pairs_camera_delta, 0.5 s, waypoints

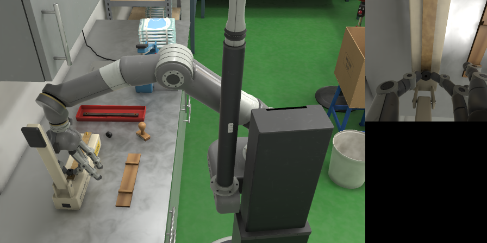R -387 164 1343, 1 83 56, 100 3 -6, 20, tips 0 -23 175, 30 95 176, 0 20 178, -30 105 172. Base. Camera 1980, -2 -77 -63

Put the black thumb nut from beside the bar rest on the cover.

position x=+0 y=-3 z=-2 rotation rx=+0.0 ry=+0.0 rz=-0.1 grip=+13 thumb thumb_x=+0 thumb_y=-9 thumb_z=+0 index index_x=+0 index_y=+5 index_z=-3 middle middle_x=+0 middle_y=+8 middle_z=+1 ring ring_x=+0 ring_y=+4 ring_z=-3 | base forward=+0 left=+0 turn_left=+0.0
